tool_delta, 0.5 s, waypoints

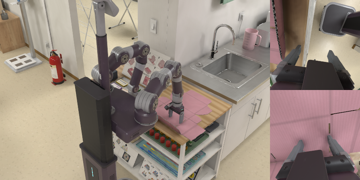R 271 1378 1653, 0 100 0, 68 0 -73, 84. L -25 1363 1695, 0 100 0, -73 0 -69, 94. Base. Camera 1393, -1 57 82, 100 1 0

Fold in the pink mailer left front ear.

R499501504500500500501 L501500502500500500500 B500500500
